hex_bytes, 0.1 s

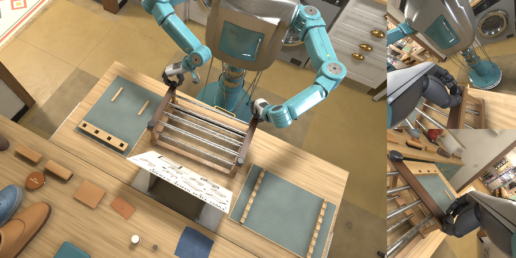R -34 1067 734, -1 100 -1, -98 -1 18, 26, tips 15 27 124, 24 68 125, 6 68 125. L 334 1064 576, -1 100 1, 33 1 -94, 26, tips 15 -26 124, 24 -67 126, 6 -68 125. Base. Camera 1271, 5 90 43, 100 -5 0

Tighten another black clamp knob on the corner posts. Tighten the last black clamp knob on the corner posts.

80280A7FD80980757FB038008008008008008007FF81B8027FC7FF8047F67E8567AE08008008008007EC8008007E3801800800800
